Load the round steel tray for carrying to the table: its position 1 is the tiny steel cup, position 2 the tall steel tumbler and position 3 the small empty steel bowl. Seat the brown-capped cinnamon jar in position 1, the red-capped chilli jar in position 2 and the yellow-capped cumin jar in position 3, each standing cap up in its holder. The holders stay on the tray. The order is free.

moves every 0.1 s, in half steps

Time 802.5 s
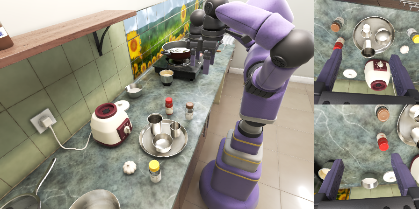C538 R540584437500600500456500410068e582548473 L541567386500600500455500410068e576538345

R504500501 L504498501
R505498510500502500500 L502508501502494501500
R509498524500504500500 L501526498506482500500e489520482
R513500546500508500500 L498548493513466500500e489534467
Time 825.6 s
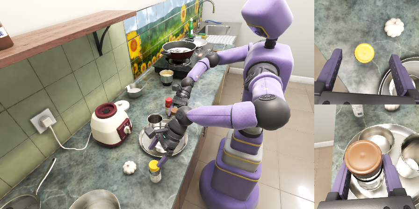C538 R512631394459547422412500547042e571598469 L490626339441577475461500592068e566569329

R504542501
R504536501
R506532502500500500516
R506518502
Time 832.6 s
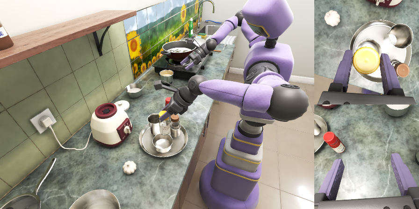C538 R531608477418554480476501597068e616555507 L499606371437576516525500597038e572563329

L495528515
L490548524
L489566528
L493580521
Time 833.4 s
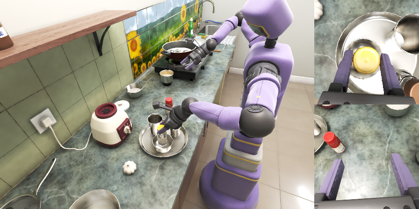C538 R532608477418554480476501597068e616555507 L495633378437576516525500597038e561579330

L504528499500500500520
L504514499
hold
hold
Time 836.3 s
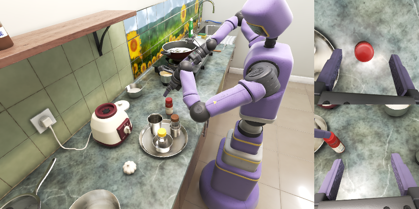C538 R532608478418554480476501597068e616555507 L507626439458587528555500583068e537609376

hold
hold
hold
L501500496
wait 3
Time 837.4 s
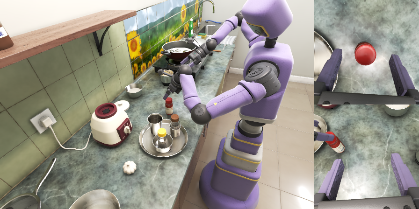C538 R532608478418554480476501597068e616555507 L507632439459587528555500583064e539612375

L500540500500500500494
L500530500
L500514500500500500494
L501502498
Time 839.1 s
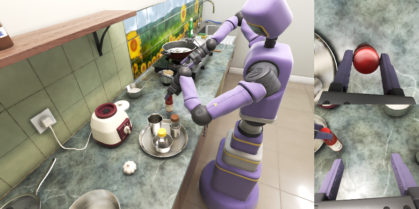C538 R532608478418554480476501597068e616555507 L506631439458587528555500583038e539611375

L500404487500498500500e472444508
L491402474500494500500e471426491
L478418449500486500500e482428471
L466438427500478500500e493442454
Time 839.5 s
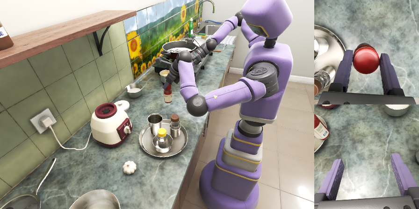C538 R532608478418554480476501597068e616555507 L504611433457587525551500586038e534597373

L458460414502472501500
L453480408500470500500
L453492408500470500500
L456498413499472502500
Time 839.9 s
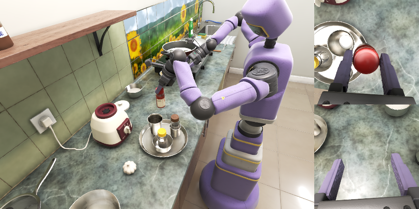C538 R532608477418554480476501597068e616555507 L494606413453587516531499595038e536592361

L467498431499478502500
L477498451499484502500
L488498471498490499500
L496498486
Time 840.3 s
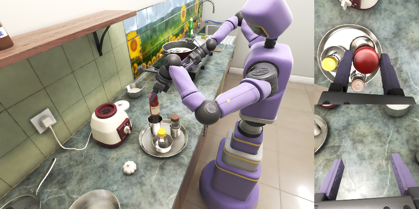C538 R532608477418554480476501597068e616555507 L488606402451587510520500598038e538591356

L499498496500498500500
hold
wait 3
L504498501
L506498502
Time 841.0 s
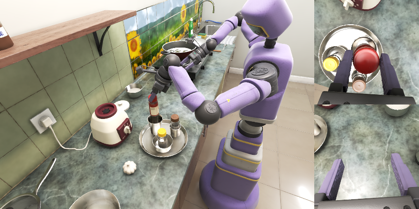C538 R532608477418554480476501597068e616555507 L487606401451587509518500598038e538591356

hold
hold
hold
L504512501499500502500
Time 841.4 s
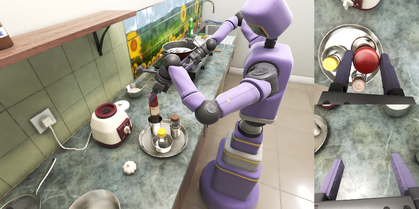C538 R532608477418554480476501597068e616555507 L487606402451587509518500598038e538591356

L503530503
L502550501
L503568499
L504580499
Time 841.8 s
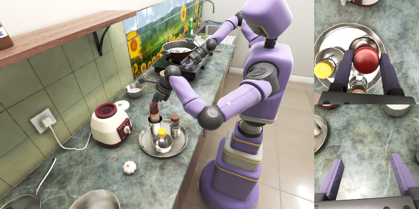C538 R532608477418554480476501597068e616555507 L487619402451586509518500598038e540595353

L504580499
L504568499
L506552502
L504536501
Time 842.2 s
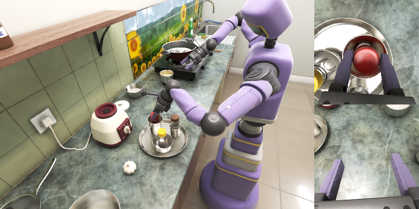C538 R531608477418554480476501597068e616555507 L487633402450586509518500598038e542601352

L504526499500500500512
L504514499
hold
hold
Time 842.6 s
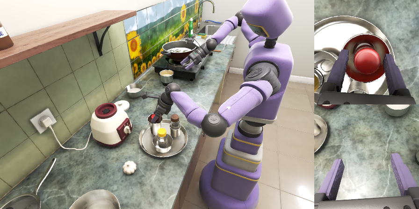C538 R532608477418554480476501597068e616555507 L487636402450586509518500598050e543602351

hold
hold
L504482499
L509460499
L515434498
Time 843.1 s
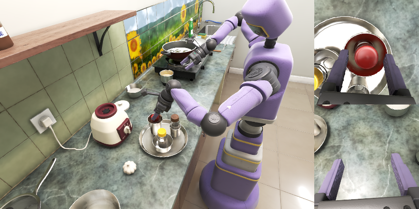C538 R531608477418554480476501597068e616555507 L488631402451586509518500598050e543601351

L524416497500500500518
L538410493
L554410489
L562420488
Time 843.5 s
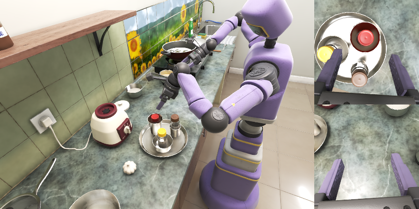C538 R532608477418554480476501597068e616555507 L498612400450586509518500598068e542594349

L564430488
L551448491e500474494
L535466494e499476496
L520482496e501484498
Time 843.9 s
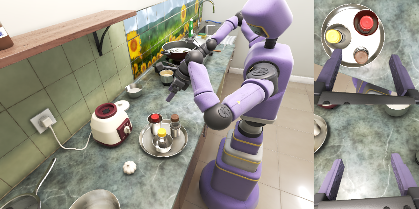C538 R532608477418554480476501597068e616555507 L507602398450586509518500598068e543588347

Le500494500
hold
hold
hold
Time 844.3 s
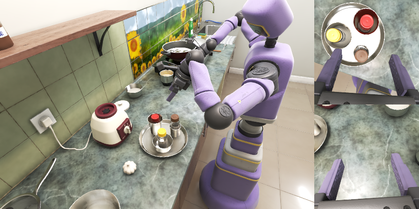C538 R531608477418554480476501597068e616555507 L507602398451586509518500598068e543587346

hold
hold
hold
L502498501
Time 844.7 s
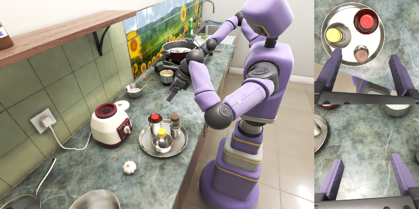C538 R532608477418554480476501597068e616555507 L507602398451586509518500598068e543587346

hold
hold
hold
hold
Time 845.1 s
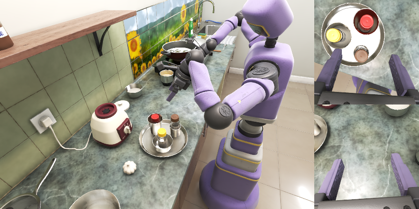C538 R532608477418554480476501597068e616555507 L507602398451587509518500598068e543587346

done
